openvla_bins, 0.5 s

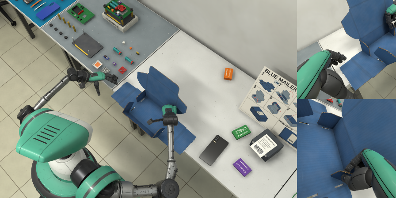R 103 101 1820, 11 44 89, -9 -89 45, 0, tips 15 42 123, 17 53 125, 6 45 63, -10 43 56, -22 42 50. L -236 -62 1880, 40 61 69, -84 55 0, 96, tips 16 12 123, 22 -106 124, 4 -106 125, -12 -107 121, -28 -102 104. Base. Camera 1699, -7 -48 -87

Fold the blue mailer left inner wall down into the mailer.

128 128 128 128 128 128 0 128 128 128 128 128 128 128 128 128 128 128 128 128 128 128 81 166 154 58 132 86 255 128 128 128 128 128 128 128 128 128 128 128 128 128 127 128 128 128 128
